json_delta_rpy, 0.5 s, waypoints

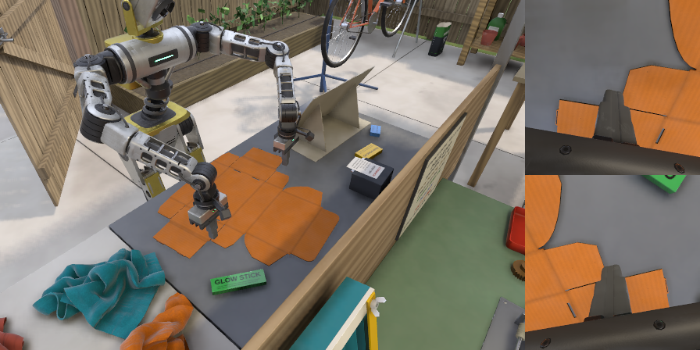R 573 -242 868, 7 -2 -100, 9 -100 2, 0. L 503 191 848, 0 0 -100, 16 -99 0, 0. Base. Camera 1126 -660 1659, -50 58 -64, 75 66 0

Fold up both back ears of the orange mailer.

{"right": {"position": {"x": -0.3, "y": -0.6, "z": -57.0}, "rotation": {"roll": 1.0, "pitch": 4.0, "yaw": 3.5}}, "left": {"position": {"x": 0.5, "y": -0.6, "z": -41.2}, "rotation": {"roll": 0.0, "pitch": 0.1, "yaw": 0.0}}, "base": {"forward": -0.2, "left": 0.0, "turn_left": 0.0}}
